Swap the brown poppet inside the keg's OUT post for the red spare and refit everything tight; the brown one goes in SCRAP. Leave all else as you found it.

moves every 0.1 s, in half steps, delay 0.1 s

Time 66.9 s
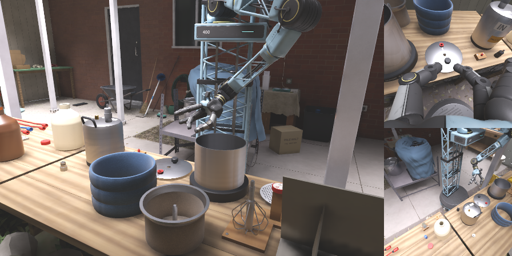C517 R499586538436556447432491573025t500475676i530624657m500523678r470623658e593473506

R406524526493510501500e423568488
R419522522495508502500e401548479
R427520519495508502500e396536476
R427520519496508500500e384530477
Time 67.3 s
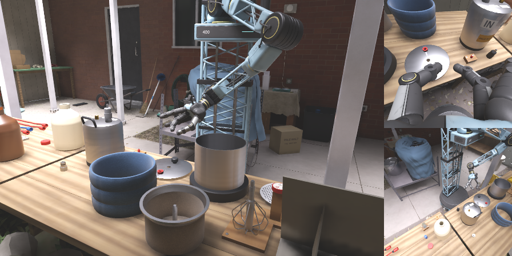C517 R482591543433553449437494577025t500475676i530624657m500523678r470623658e580483503

R428522517496506500500e373526480
R428522517495506502500e380526488
R429524516495506502500e381524495
R431528516496506500500e375518499
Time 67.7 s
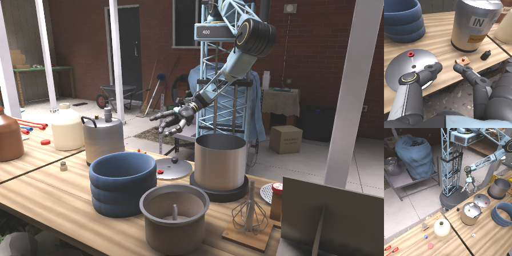C517 R467595546430551450441496580025t500475676i530624657m500523678r470623658e556488499

R432528515496504498500e384516504
R431532512496504498500e387514510
R436536512e398516515
R443536507497502501500e399510518
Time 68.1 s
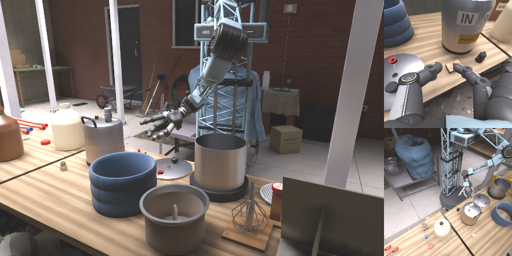C517 R453601549428549451443499582025t500475676i530624657m500523678r470623658e532492500

R458538503e408506518
R473532500e426500514
R487516498501500498500e461496507
hold
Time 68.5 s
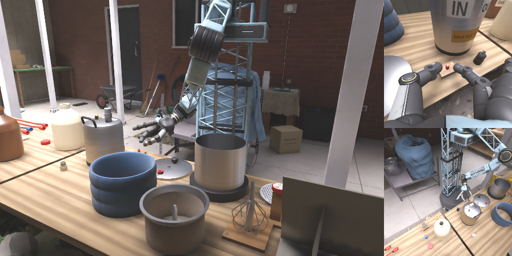C517 R443609550427548451444500583025t500475676i530624657m500523678r470623658e513494504

hold
hold
R487512491t500502500m500498500
R477524484i500499501m500496499r500501499
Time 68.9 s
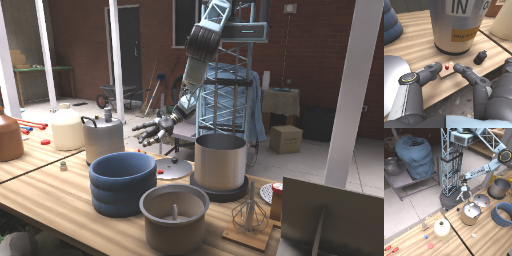C517 R442609550427549451444500583025t500475676i530624657m500523678r470623658e511494504

R479532485t500501500i500501500m500499500r500502498e467504512
R487532491t500501500m500498499r500502498e447500516
R493526496m500501500e447498516
R496518498r500503497e462500512
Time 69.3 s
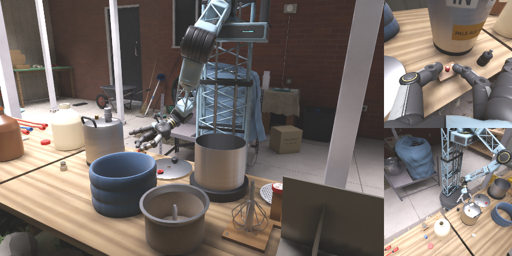C517 R439615547427548451444500583021t500476676i530625656m500520678r470623659e505494506

R498508499e478498507
R500506500
Rt500500501
hold
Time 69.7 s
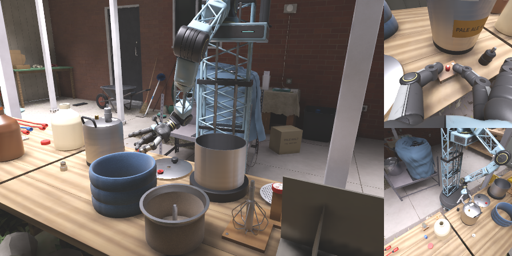C517 R438617546427548451444500583021t500477675i530624658m500521678r470622659e500494508

Rt500500501m500499501r500502498
R497502501t500501500i500500499m500497500
R497498501t500504499i500497503m500493498r500499501
Rt500506498i500493506m500491497r500495504
R500500500i500492506r500492506
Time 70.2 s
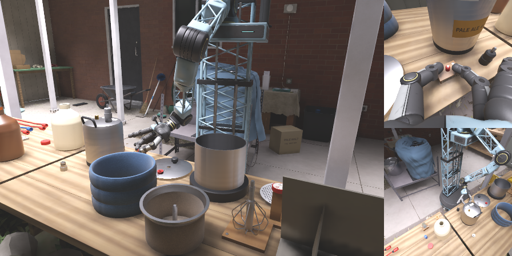C517 R438616546427548451444501583017t500478676i530621660m500518678r470621660e499494508

Rt500504499i500491507m500495499r500491507
Rt500502500i500493505m500499500r500492506
R500494500i500495503
R500490500t500502500i500498501m500498499r500500499
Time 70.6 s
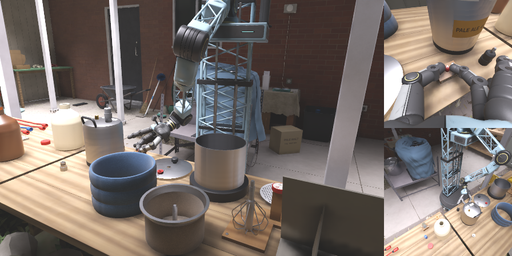C517 R438616546427548451444500583009t500482675i530612667m500514676r470612667e500494508

R500484500i500497501m500497499r500502498
R500480500i500496502r500500499
R500472500t500503499i500495503m500496499r500494503
R500470500i500494503r500493504
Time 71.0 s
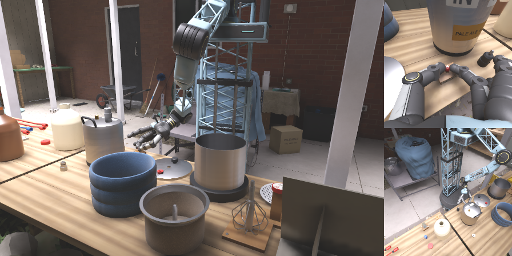C517 R438613546427549451444500583009t500482675i530607670m500514676r470611668e499491507

R500480500i500495503r500492504
R498492499i500496502m500496499r500494503
Rt500504499
Ri500498501r500497502
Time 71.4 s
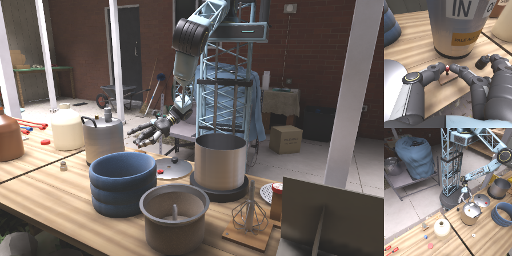C517 R438609546427549451444500583008t500482675i530601673m500513677r470601673e499488505

R500496500i500498501m500495498
R500478500t500504499i500497501m500494498r500497502e508488493
R500454500500498500500i500497501e509474487
R499424502500494500500i500497501r500497501e508456479
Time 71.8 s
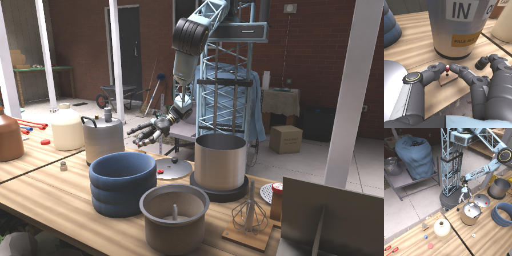C517 R438606546427549451444500583008t500483675i530598675m500513677r470598675e500485504

R496402503500490500500i500498501m500493498e507446477
R495388502500488500500t500505499r500498501e506440479
R492384503499488502500e503440481
R486388506499488502500e501446485
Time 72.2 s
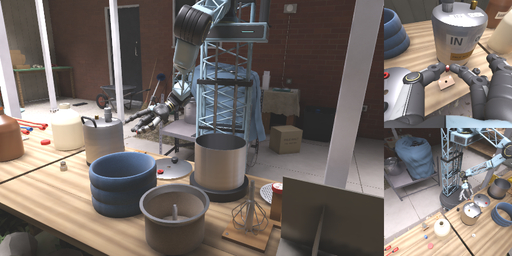C517 R438589547431549447439500580007t500483675i530596675m500513677r470595676e501476500

R478400509499488502500e496458491
R463424510498488499500e485476499
R444450512498490499500e470494510
R419468508499490502500e459502515
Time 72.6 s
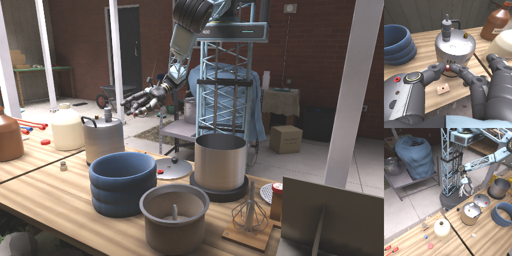C517 R433569548435549442433500574007t500483676i530595676m500513677r470595676e500467498

R400474503499488502500e452506518
R392478492499488502500e454506519
R395482485500490500500e456500520
R417488478500494500500e469492513
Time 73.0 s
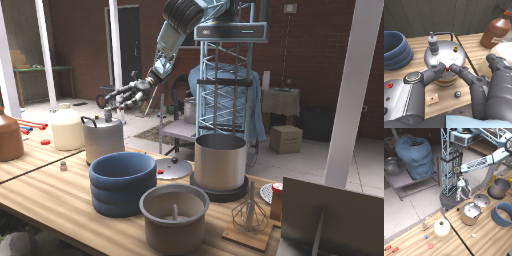C517 R414563548440549436427500569007t500483676i530595676m500513677r470595676e491467502

R441494479e483492507
R470500485
R490500493499500502500
hold
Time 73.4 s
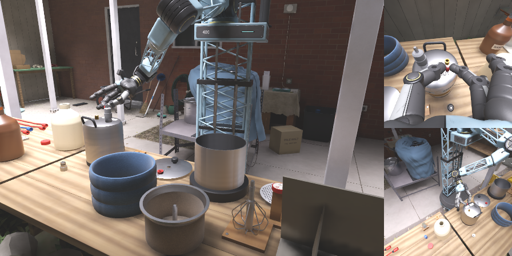C517 R401562544442549434425500566007t500483676i530595676m500513677r470595676e487466503

hold
R490500488
R479500476
R472500468e505486494
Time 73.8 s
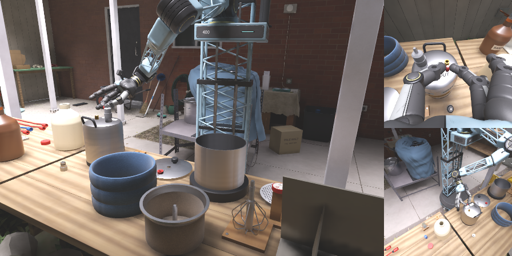C517 R400562544442548434425500566007t500483676i530595676m500513677r470595676e486466504

R472502468e507492495
R480508474
R488512485
R495514493
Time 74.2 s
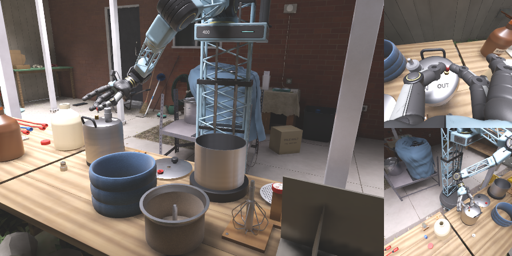C517 R395563537442548434425500566007t500483676i530595676m500513677r470595676e487464503

R496512495
R497512496t500506498i500499501m500492497
R498510499
R500506500
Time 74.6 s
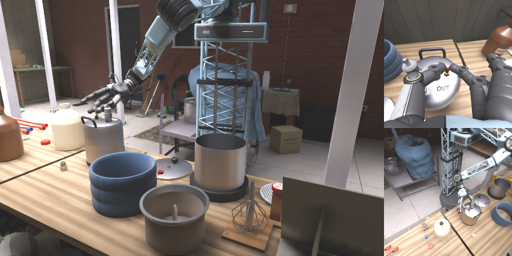C517 R394565536442548434425500566007t500483676i530595676m500513677r470595676e486465503

R500502500
hold
hold
R501504503
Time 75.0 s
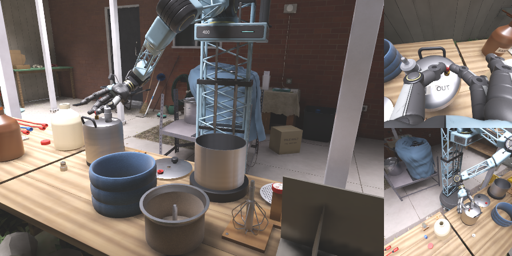C517 R394566536442548434425500566007t500483676i530595677m500513677r470595676e486466503

R501508503
R502510501
R502508501
Re505506498
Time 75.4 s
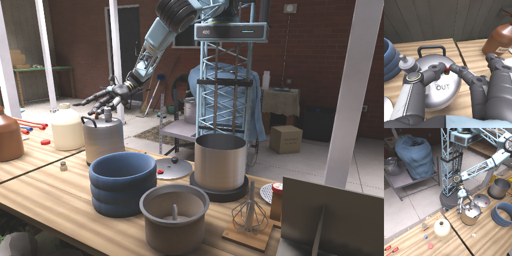C517 R394567536442548434425500566007t500483676i530595677m500513677r470595676e486466504

R500502500
hold
hold
Rt500504499m500494498
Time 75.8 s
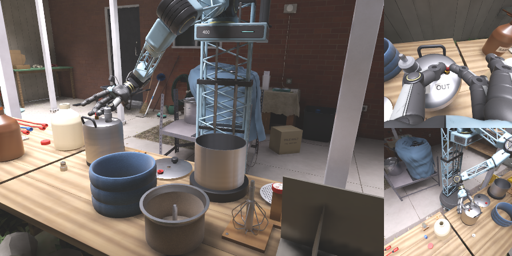C517 R394568536442548434425500566007t500483676i530595677m500513677r470595676e486467504

Rt500501499m500498499
Rt500499500m500501500
hold
Rt500499500m500501500
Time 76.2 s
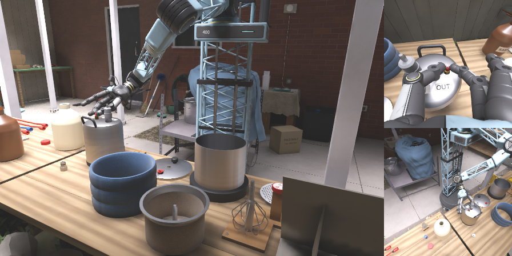C517 R394568536442548434425500566009t500482676i530595677m500515677r470595676e486467504

Rm500501500
Rt500497500m500503500
R502496501t500494500i500510495m500506500r500510495
R509482509i500517491m500506500r500519490
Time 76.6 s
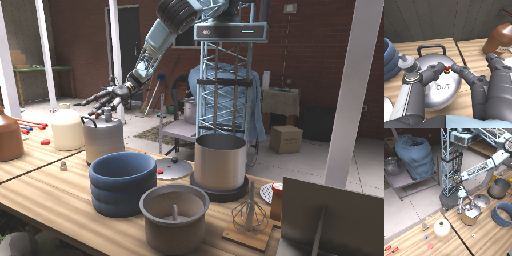C517 R394568536442548434425500566013t500480676i530595676m500516677r470595676e486467504

R512466515503502499500i500519489r500522486
R505448507507508499500i500516489m500503501e523454481
R492436489511514497500t500499500i500512491e539432473
R481432472516520495500t500495500i500510492m500505500r500506495e557404464
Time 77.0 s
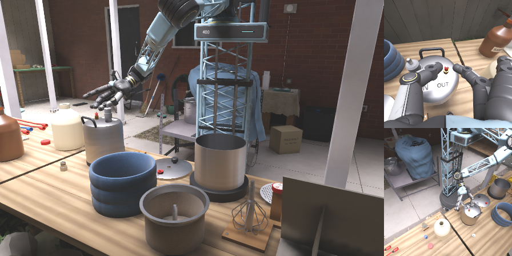C517 R395558537439551439428498570023t500476676i530618663m500522678r470614666e491458500

R473434466522526493500t500492500m500508500e568384463
R466436460526530493500t500492500i500503497m500508500r500506495
R464440457526532493500m500506500r500506495
R458448450526530493500e556390491
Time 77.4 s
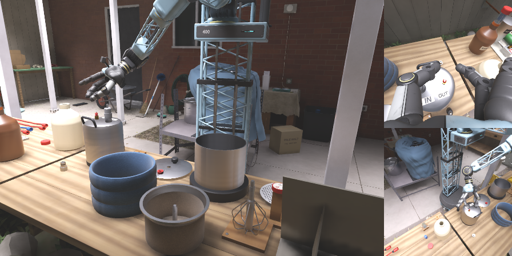C517 R389547531433561457441491580038t500469676i530623658m500530678r470616664e500441495

R454462445525528490500i500504497e538402499
R449486441524526488500r500505496e509420509
R446514439525524486500i500502498r500505496
R449538447523520485500r500505496
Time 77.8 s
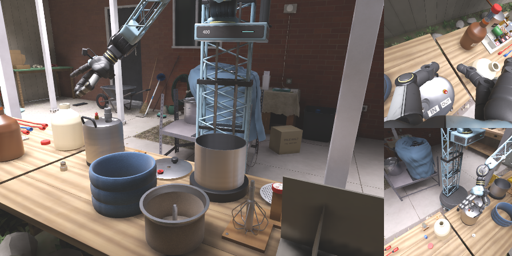C517 R378543519433573484457479588042t500467676i530625657m500532678r470622660e505418496

R456548455519516485500r500503497
R465554462514514485500e406468544
R473554468511510483500e399470552
R479552476509506482500
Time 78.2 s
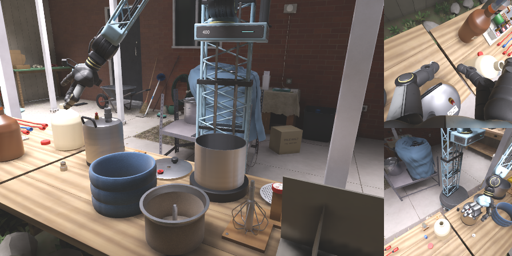C517 R371552512439579498463474589042t500467676i530624657m500532678r470624657e492412502

R480550483506502483500
R481550484505502485500
R485554486505502482500e388502580
R488556485504500479500e389512585
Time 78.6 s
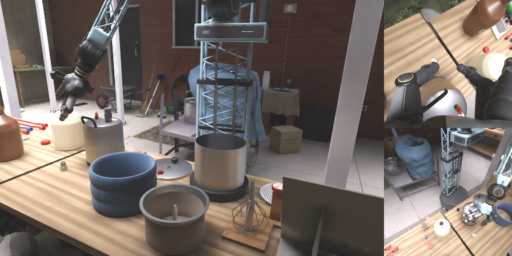C517 R367565508449586505462473589042t500467676i530624657m500532678r470624657e465409518

R488556489500498478500e396524584
R489558490500498478500e406540578
R489564490499496475500e409554582
R489574490498494470500e414570584
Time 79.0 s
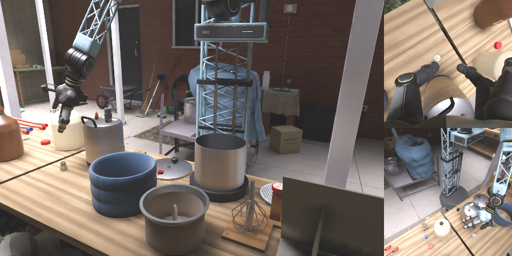C517 R365577505463593506458477588042t500467676i530624657m500532678r470624657e446417534

R488582494497492467500e418592586
R489586495496490464500e425610590
R491586495493490465500
R492584498494490468500e469630552
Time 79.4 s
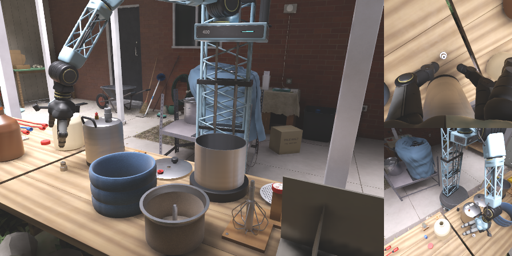C517 R363592504484599504449488585042t500467676i530624657m500532678r470624657e434432546

R496578500493492474500e492622525
R502566496495494484500e503598511
R502550501e501570512
R501528503499500497500e504538506
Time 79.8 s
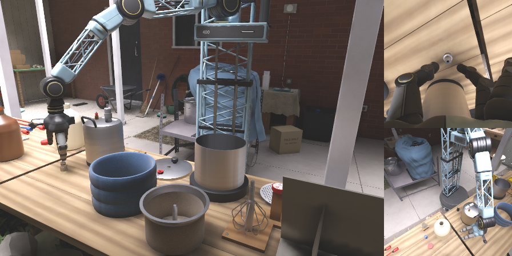C517 R363608504500600500444500583042t500467676i530624657m500532678r470624657e431460554

R500510500e503512504
hold
hold
R500516500m500499500
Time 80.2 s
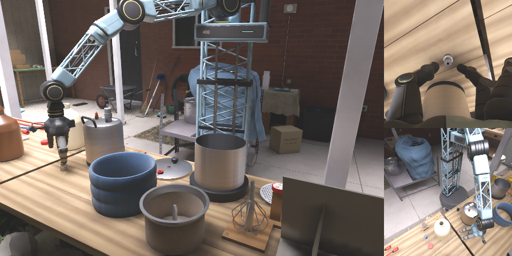C517 R363609504500600500444500583042t500467676i530624657m500532678r470624657e431462555

R498532499
R500544500
R498542499t500502500m500498500
R500536500t500503499m500497499
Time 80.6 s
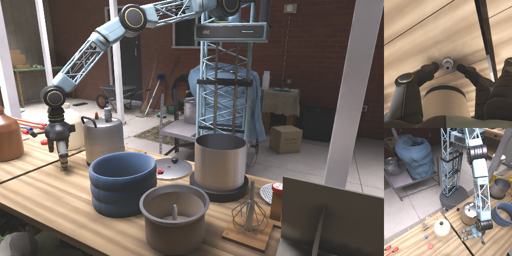C517 R362615504501600500444500583041t500467676i530624657m500531678r470624657e433469555

R500528500t500507498i500496504m500490497r500496504
R498514499499498502500t500503500i500501500m500498500r500501500
Rt500504500m500498501
Rt500503501m500499502
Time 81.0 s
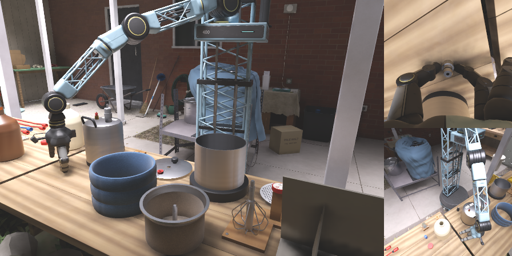C517 R362620504500600500444500583031t500471675i530624658m500525677r470624658e435478555

R500502500500502500500t500504501m500497501
Rt500504500m500496500
Rt500505499i500500499m500492498r500499500
R502498501t500511496i500497503m500483494r500496503
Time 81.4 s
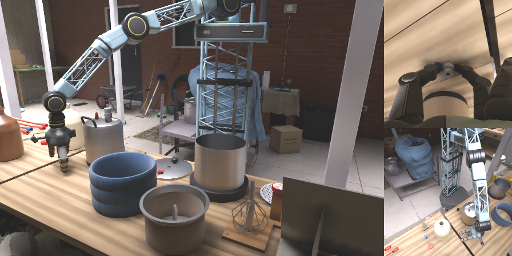C517 R362620504500600500444500583026t500474676i530624658m500524678r470624658e435478555

R502490501t500517494i500493505m500475490r500493506
R500480500t500517494i500492506m500476490r500493505
R500474500t500517494i500492506m500475490r500494504
R500468500i500492505r500495503
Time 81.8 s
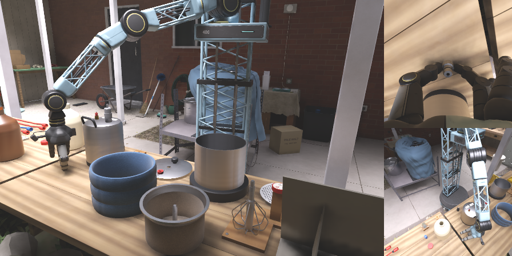C517 R362617504500600500444500583022t500476675i530614666m500521677r470610669e434472555

R500466500i500492505r500499501
R500476500i500492505
Rt500516494i500492505r500503498
Ri500492505
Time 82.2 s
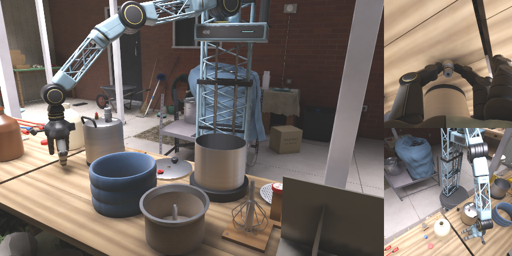C517 R362612504500600500444500583022t500476675i530604672m500521678r470607671e432466555

hold
R500494500
R500476500499498502500
R500454500495494502500e479436514
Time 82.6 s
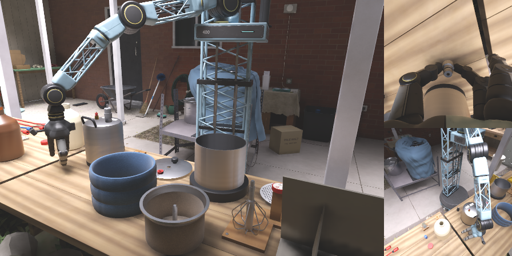C517 R362612504500600500444500583022t500476675i530599675m500521678r470605672e432466555

R503430504487486503500e463404537
R504414506480478503500e456386565
R505400507476474503500e456376581
R508392511474472502500
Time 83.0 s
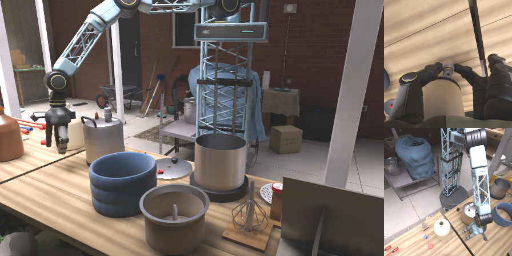C517 R363594504498599487433508574022t500476675i530599675m500521678r470605672e424442565

R513388514476474503500
R518386518479480501500
R524388523487488500500
R532394530494494499500
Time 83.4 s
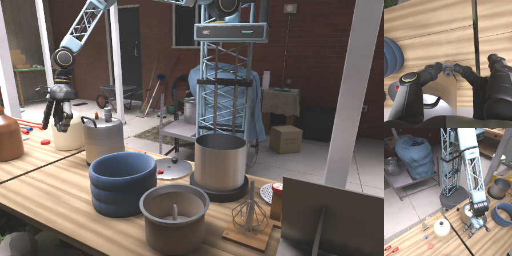C517 R366571508498596474423515562022t500476675i530599675m500521678r470605672e420418582

R544406538502500496500e517394538
R556422549509508496500e528396516
R566448560516516495500
R575472568521522495500
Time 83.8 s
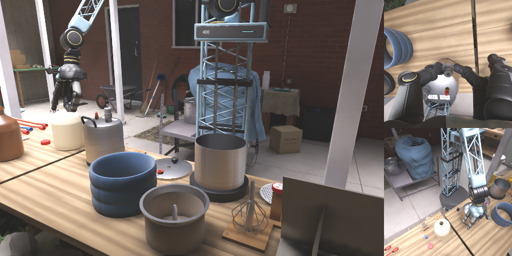C517 R377555518497598478426513566022t500476675i530599675m500521678r470605672e426396585

R577492569524526492500
R572504566526528493500
R562510559525524495500
R551512549521518495500
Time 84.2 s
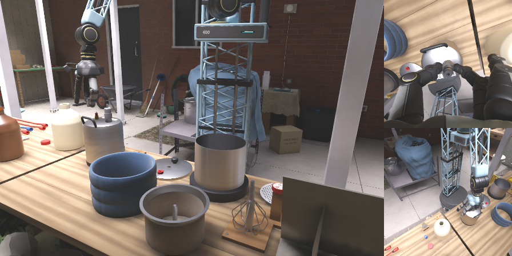C517 R390555530498600492438505579022t500476675i530599675m500521678r470605672e433387577

R535516533513512496500
R516520522
R504514509
R501506503503500499500
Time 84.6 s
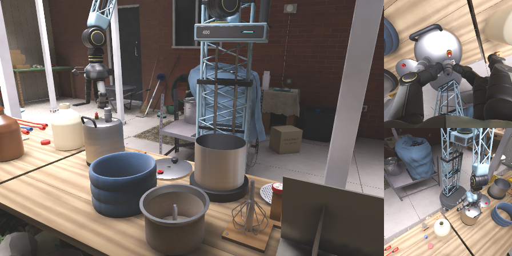C517 R396558536500600499444501583022t500476675i530599675m500521678r470605672e437385569

hold
hold
R484508492
R471514485
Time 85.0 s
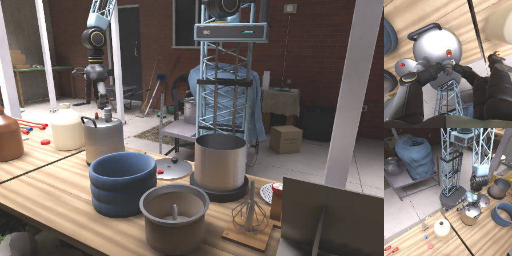C517 R396558536500600500444500583022t500476675i530599675m500521678r470605672e437386568

R474522485
R488524492e487524498
R498524499e489522499
R497522501e492518498
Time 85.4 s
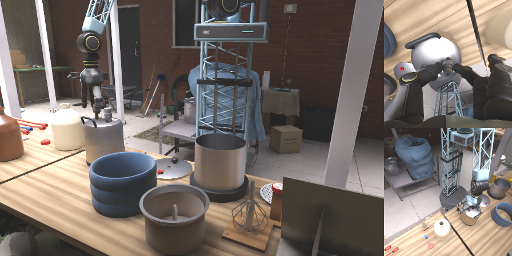C517 R392563534501600500444500583022t500476675i530599675m500521678r470605672e434391567

R500524500e494520495
R501522498499500502500e496516495
R502522501
R502520501
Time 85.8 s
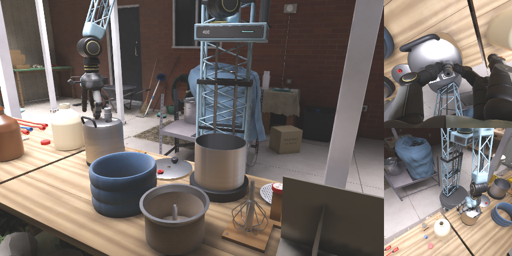C517 R392568534500600500444500583022t500476675i530599675m500521678r470605672e433395567

R500514500
hold
hold
R499502502500516500500
